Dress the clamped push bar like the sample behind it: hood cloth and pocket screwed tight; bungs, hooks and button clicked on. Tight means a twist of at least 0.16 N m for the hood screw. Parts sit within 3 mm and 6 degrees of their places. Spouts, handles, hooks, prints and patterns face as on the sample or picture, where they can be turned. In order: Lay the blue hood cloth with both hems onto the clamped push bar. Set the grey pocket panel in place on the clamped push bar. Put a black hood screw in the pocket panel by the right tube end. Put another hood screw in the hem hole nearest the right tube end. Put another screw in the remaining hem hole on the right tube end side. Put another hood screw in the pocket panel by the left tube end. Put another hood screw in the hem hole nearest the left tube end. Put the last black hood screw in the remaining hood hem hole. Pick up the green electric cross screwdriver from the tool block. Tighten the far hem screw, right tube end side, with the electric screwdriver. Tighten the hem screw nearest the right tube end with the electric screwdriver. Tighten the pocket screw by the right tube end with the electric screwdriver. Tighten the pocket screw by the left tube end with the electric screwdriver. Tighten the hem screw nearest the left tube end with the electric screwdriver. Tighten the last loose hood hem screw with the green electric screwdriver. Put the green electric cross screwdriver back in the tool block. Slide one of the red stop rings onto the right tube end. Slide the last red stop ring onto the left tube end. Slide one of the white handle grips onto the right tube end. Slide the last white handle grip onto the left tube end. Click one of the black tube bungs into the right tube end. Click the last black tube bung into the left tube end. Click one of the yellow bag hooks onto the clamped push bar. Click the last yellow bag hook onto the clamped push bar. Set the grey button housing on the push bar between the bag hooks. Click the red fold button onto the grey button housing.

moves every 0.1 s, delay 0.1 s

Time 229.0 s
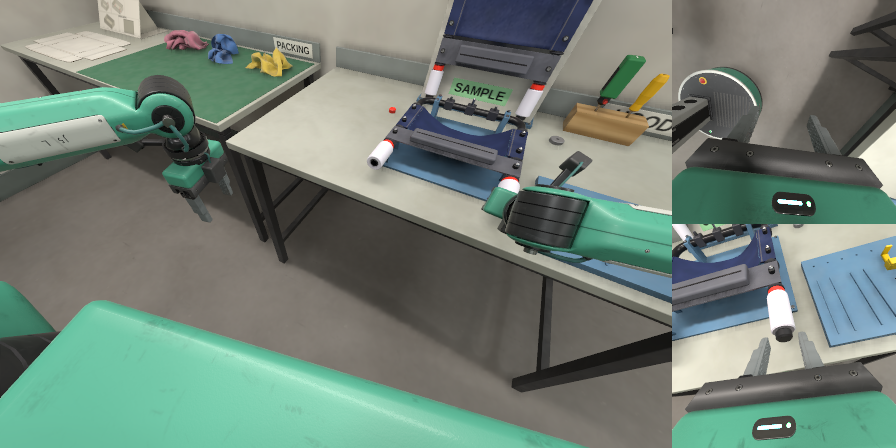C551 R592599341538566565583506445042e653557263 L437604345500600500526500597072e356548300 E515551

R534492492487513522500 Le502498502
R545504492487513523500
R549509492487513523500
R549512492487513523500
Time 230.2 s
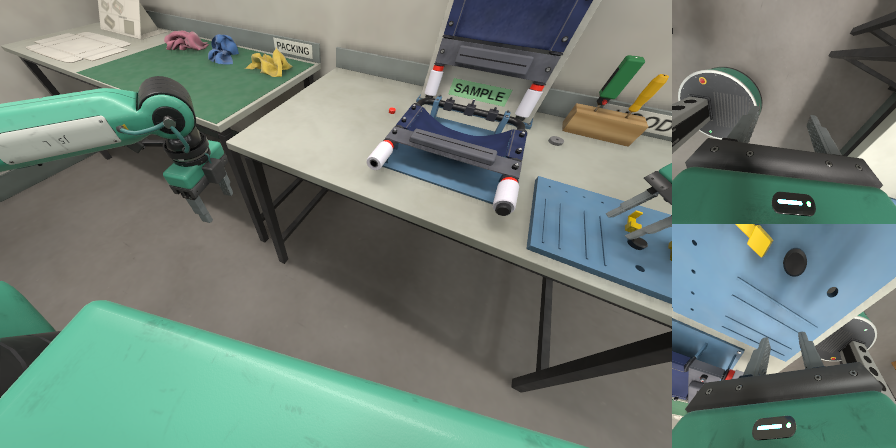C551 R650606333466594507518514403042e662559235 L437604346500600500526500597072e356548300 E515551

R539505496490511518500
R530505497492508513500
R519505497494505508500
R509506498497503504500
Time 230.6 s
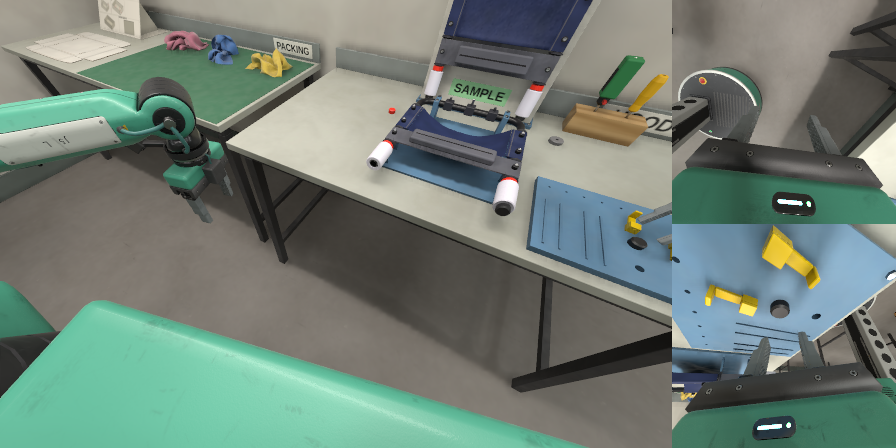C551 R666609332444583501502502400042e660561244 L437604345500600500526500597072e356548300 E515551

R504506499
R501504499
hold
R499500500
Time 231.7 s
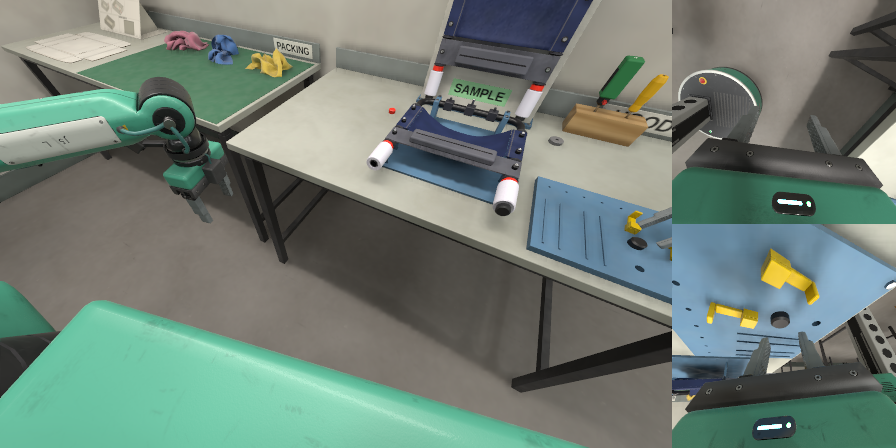C551 R668612332442582500500501400042e659563247 L437604345500600500526500597072e356548300 E515551

hold
R499499499
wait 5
R500507500499500500500
R502515501
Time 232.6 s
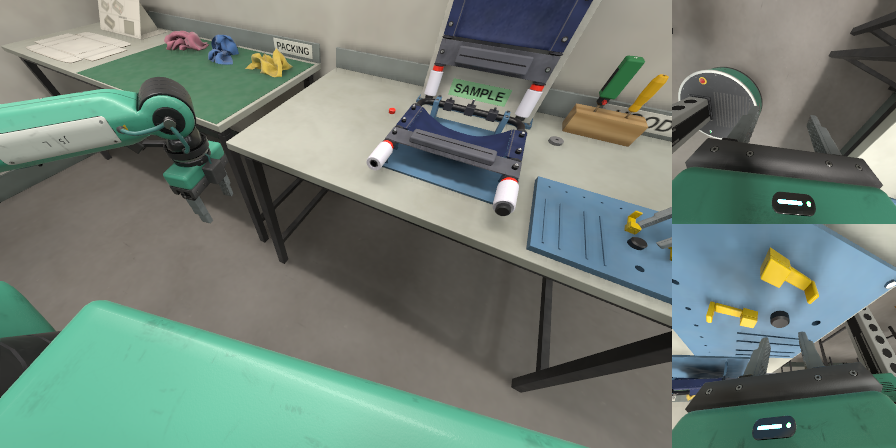C551 R668612332442582500500501400042e659563247 L437604345500600500526500597072e356548300 E515551

R501517501
R500514499
R499507499
hold
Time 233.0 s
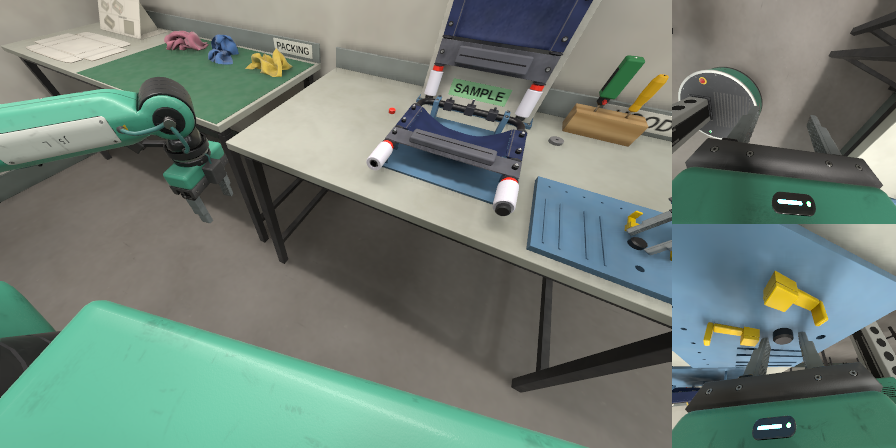C551 R668619332442582499500500400042e658566248 L437604345500600500526500597072e356548300 E515551

hold
R500499499500500500460
R500499499500500500460
R499499499500500500471
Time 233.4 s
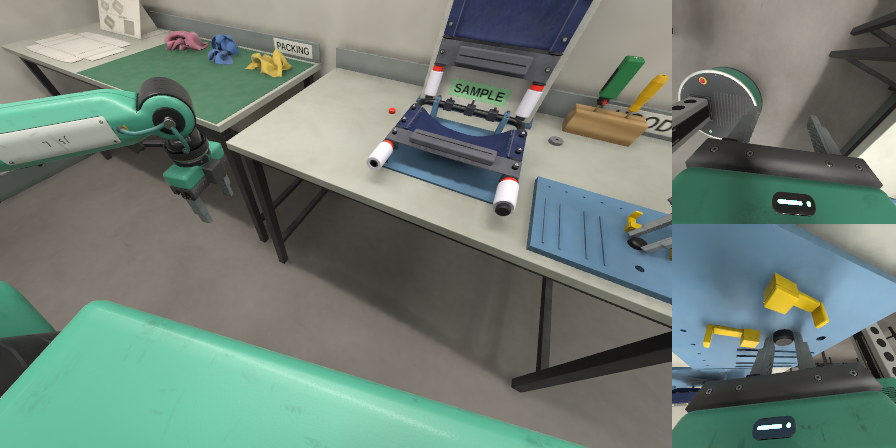C551 R668619332442582499500500400028e658566249 L437604345500600500526500597072e356548300 E515551

hold
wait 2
R499488499500500499500
R496477500501499498500
R487468502503497495500
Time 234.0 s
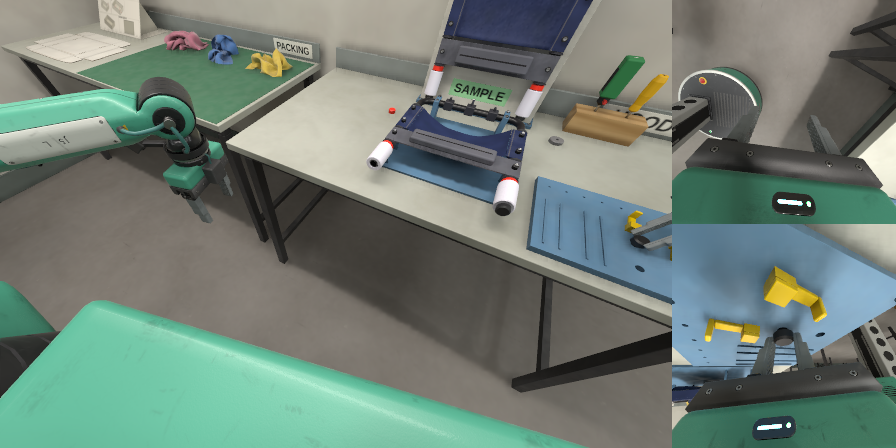C551 R668615332444583500501500400028e658564248 L437604345500600500526500597072e356548300 E515551

R477462506505495491500
R470462508506493489500
R466466510507493488500
R460476512508493488500e500487496
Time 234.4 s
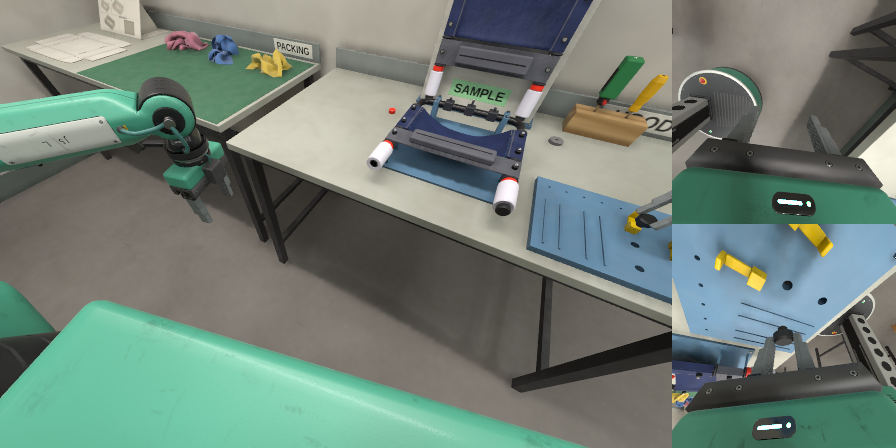C551 R656599336458591503511508401028e660558243 L437604345500600500526500597072e356548300 E515551

R456485513508493488500
R453491513507493488500
R452496514507493489500
R453498514507493489500
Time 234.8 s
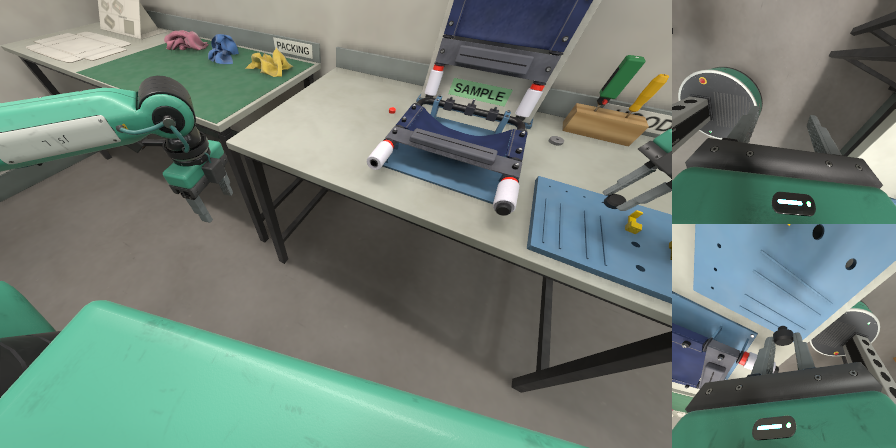C551 R638595342473596509522515404028e660554243 L437604345500600500526500597072e356548300 E515551

R453498514507493488500
R452498514507493488500
R452498514507493489500
R452497515507493489500e488492530
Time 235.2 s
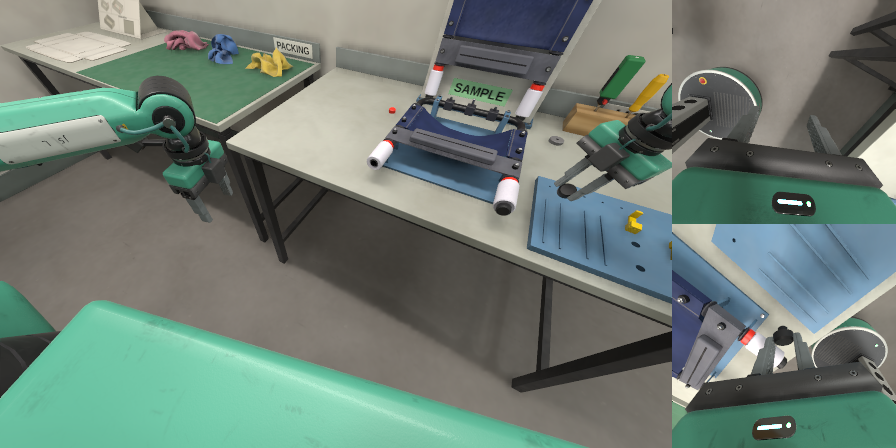C551 R614594349491598518538521410028e657553253 L437604345500600500526500597072e356548300 E515551

R452497515507493488500e486490532
R452497514507493488500
R453497514507494488500
R453497515507494488500
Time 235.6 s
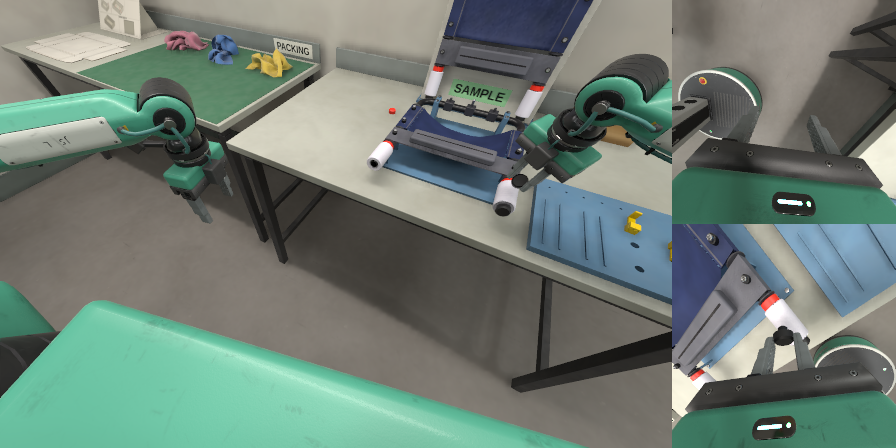C551 R595594355504596527549522416028e652550264 L437604345500600500526500597072e356548300 E515551

R451496515507493489500
R452496514507493489500e470488538
R452496514507493488500
R452496515507493488500
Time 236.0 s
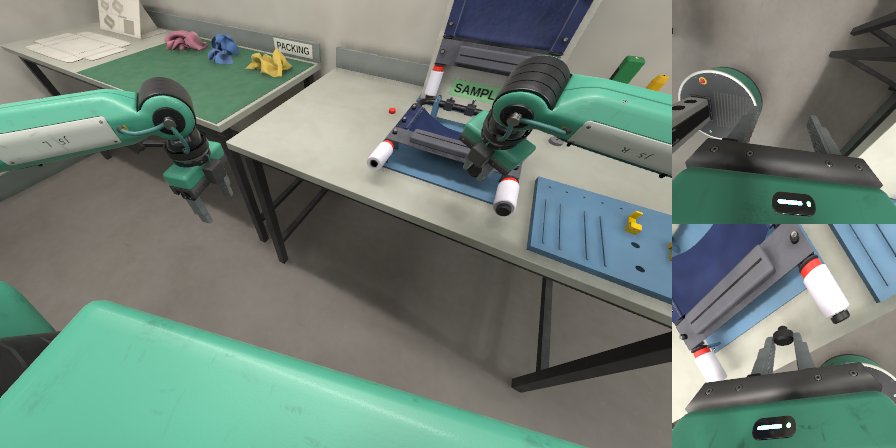C551 R574592361518591538562520424028e640545281 L437604345500600500526500597072e356548300 E515551

R451496515507493488500
R453496514507493489500
R452495514508493489500e454489531
R453498514508493488500
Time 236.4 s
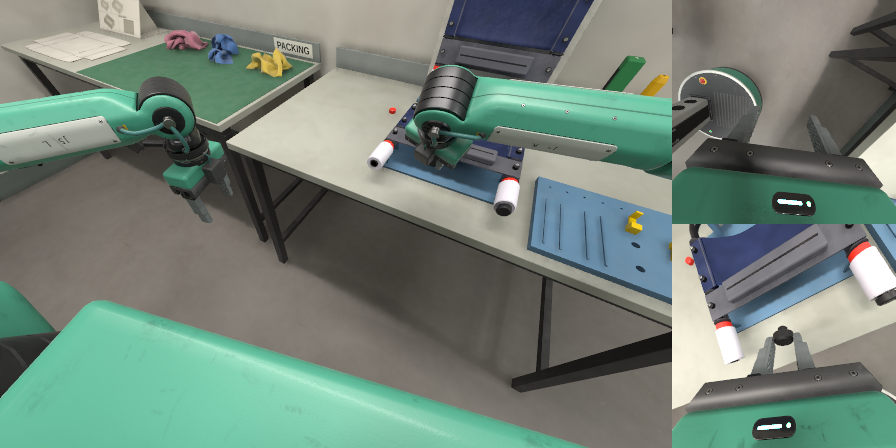C551 R549591369530580552574515434028e617539300 L437604345500600500526500597072e356548300 E515551

R453503514507493488500
R457514513507493488500
R461523511508492487500
R468528509507493489500
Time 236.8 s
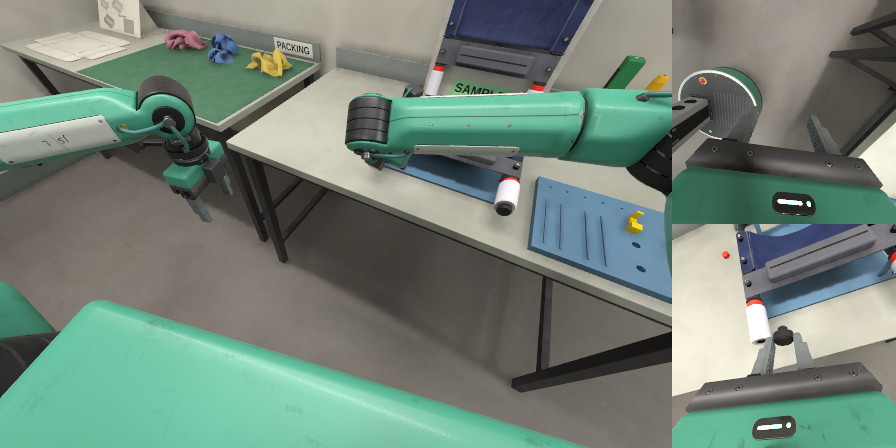C551 R532595374537569562582507443028e601539309 L437604345500600500526500597072e357548300 E515551

R475528507506494491500
R484522506504496493500
R491516505502498496500e483507505
R497509504501499498500
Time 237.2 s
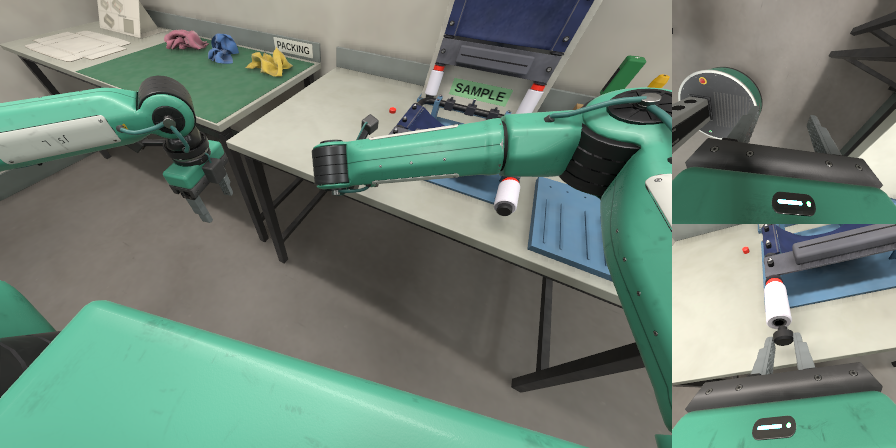C551 R522606378541559570586500450028e586545315 L437604345500600500526500597072e357548300 E515551

R501505503501499499500
R502503501
R502501500
hold
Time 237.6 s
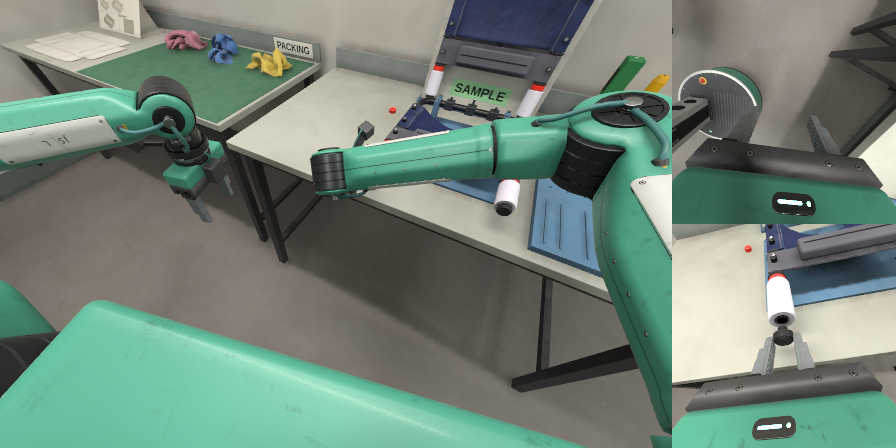C551 R521609380541557571587500450028e584546315 L437604345500600500526500597072e356548300 E515551

hold
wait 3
R502499498
hold
hold
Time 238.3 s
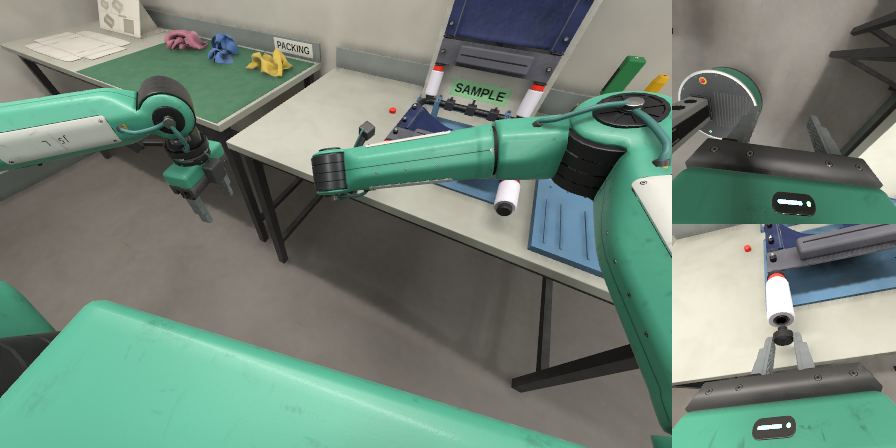C551 R522609379541557571587500450028e584546315 L437604345500600500526500597072e357548300 E515551

hold
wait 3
R503499504500500501500
R505499509
R507500511
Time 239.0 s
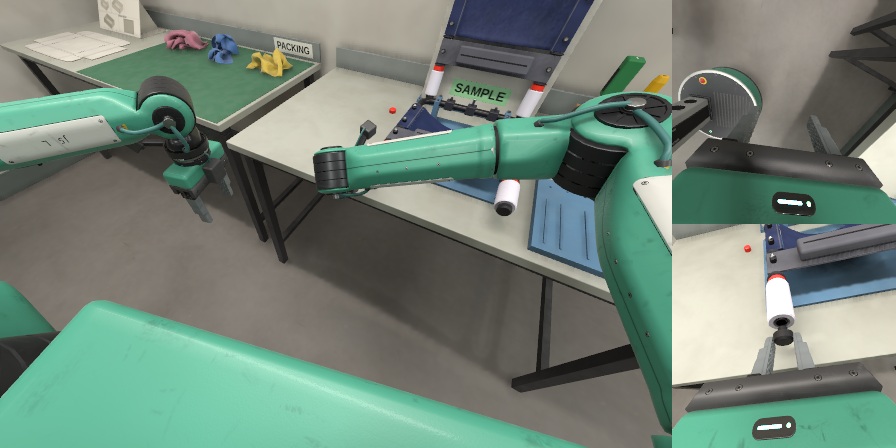C551 R523609381540558571587500450028e585546315 L437604345500600500526500597072e357548300 E515551

R507499510
R508499512
R510500515
R512501519
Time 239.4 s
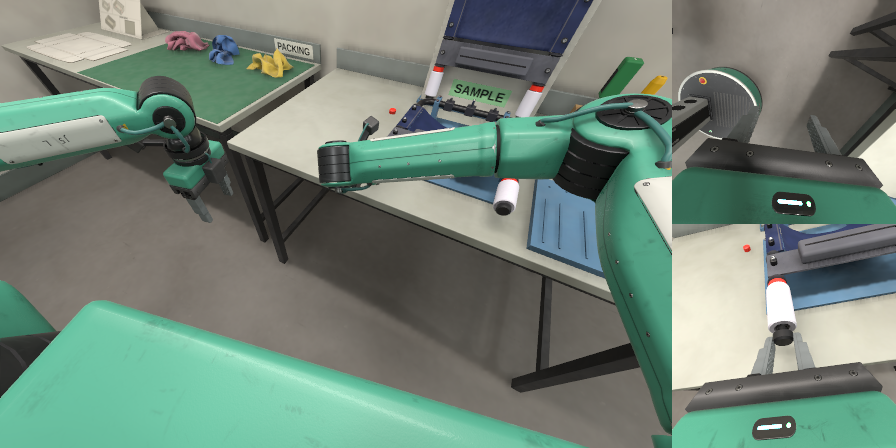C551 R524609384540559570587500451028e586546317 L437604346500600500526500597072e357548302 E515551

R514501522
R512503519
hold
hold
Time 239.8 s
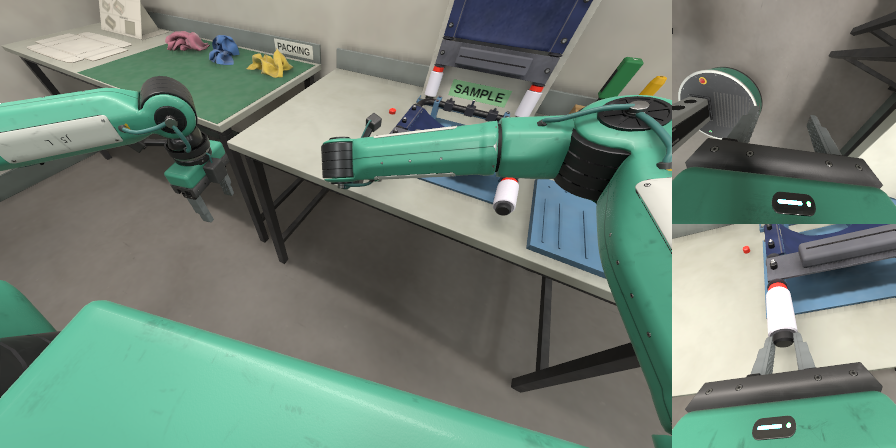C551 R525609387540559570587500451028e587547317 L437604346500600500526500597072e357548302 E515551

hold
R506501509
R504500505
R502500501
R500499499
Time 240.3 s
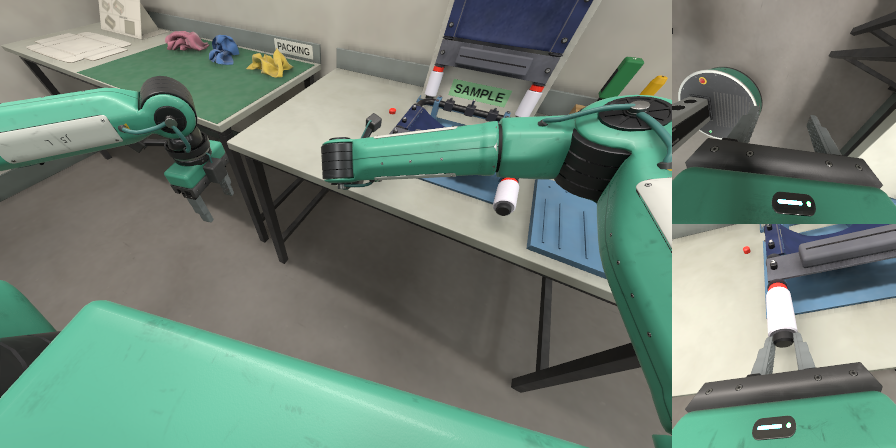C551 R525609386540559570587500451028e586547316 L437604346500600500526500597072e357548301 E515551

R500499498
hold
hold
R501499499500500500514
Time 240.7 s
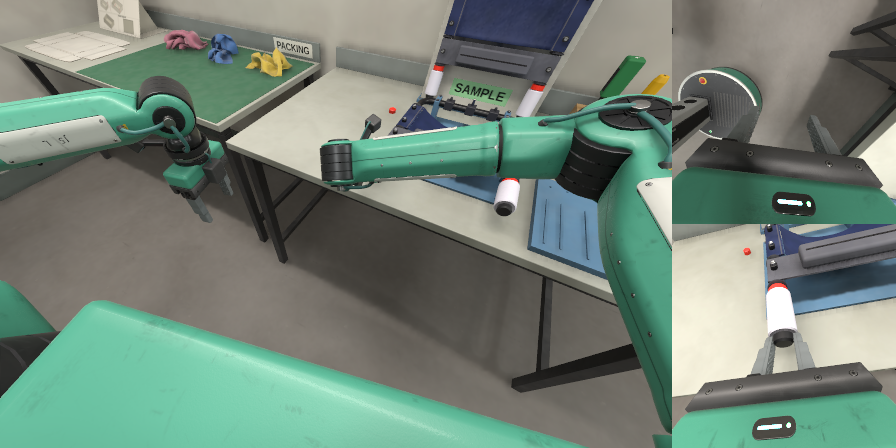C551 R525609385540558571587500451028e586546315 L437604345500600500526500597072e356548300 E515551

R501499500
hold
hold
hold
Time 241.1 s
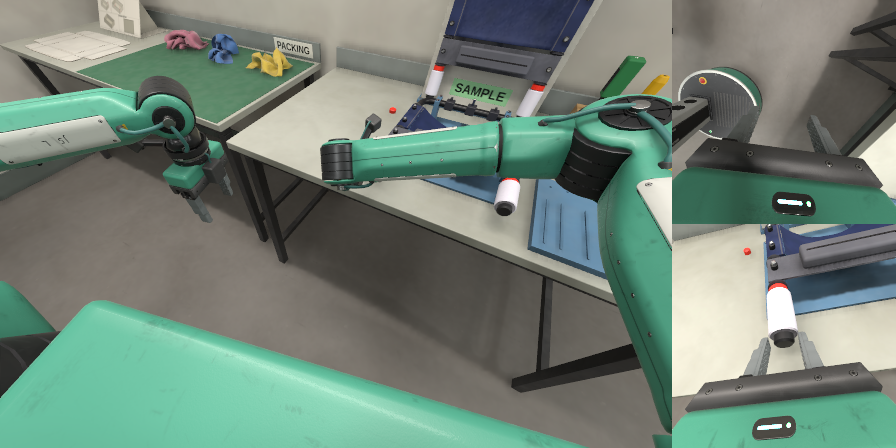C551 R525609385540558571587500451042e586546315 L437604345500600500526500597072e356548300 E515551

hold
R497493490
R495487481499498500500
R506489474496488500500e526485491
R521495470493478499500e551481481
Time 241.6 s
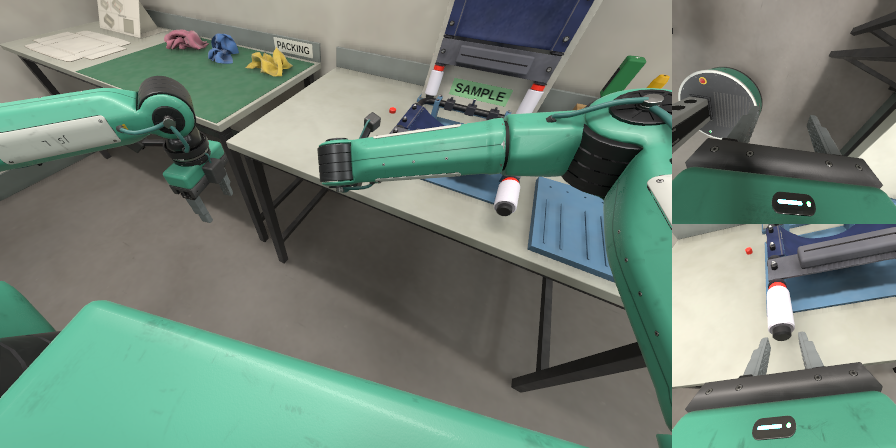C551 R525605378535560572591498458042e592543313 L437604345500600500526500597072e357548300 E515551

R531499469491474498500e562484473
R532501469490472498500e563488467
R531501469489471498500e562489461
R531501468490471498500e557491457
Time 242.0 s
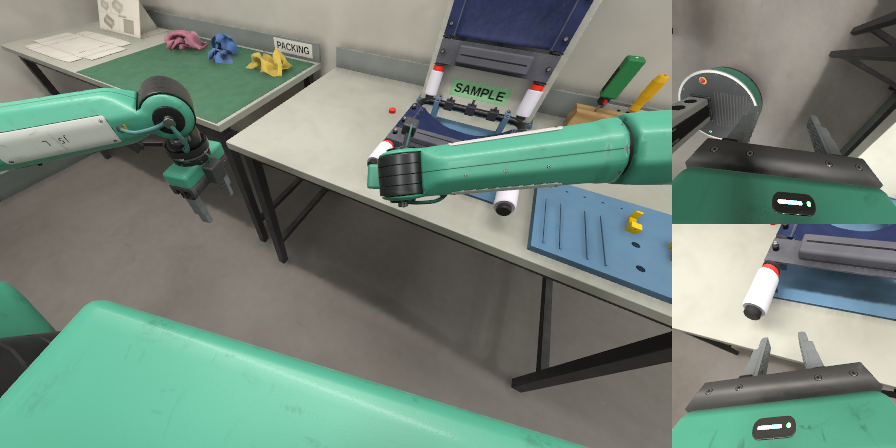C551 R538606365507570571600492499042e619536299 L437604345500600500526500597072e356548300 E515551

R532502467490472498500e553490453
R532502467489472498500e547489451
R532502466489472498500e540489450
R533502466490471498500e535491450
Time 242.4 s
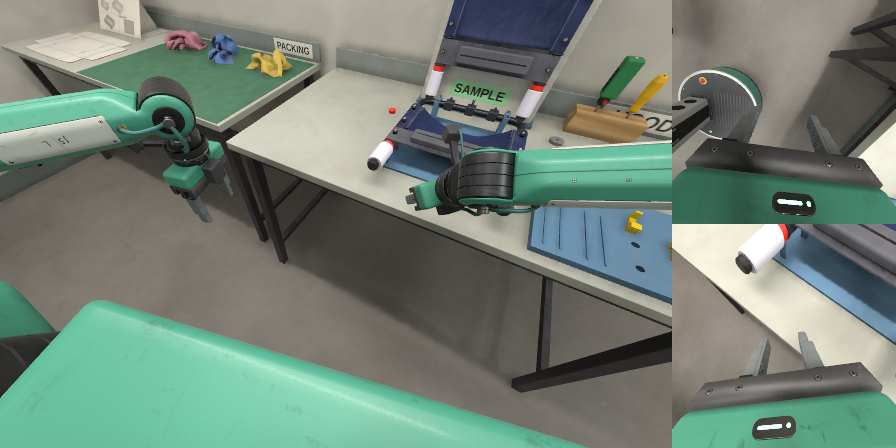C551 R550607353484579559593491537042e636533283 L437604345500600500526500597072e356548300 E515551

R533501465490471497500e529493453
R534501465491472496500e524499457
R535501465492472495500
R536501465493471494500
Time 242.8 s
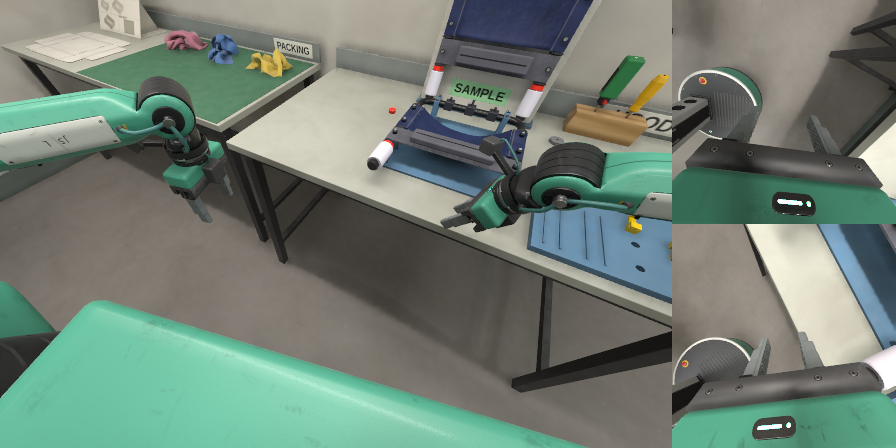C551 R565607338467587537568494573042e649530262 L437604345500600500526500597072e356548300 E515551

R537501465495471493500
R537501466497471491500
R538501466498471490500e510507470
R537501467499472489500
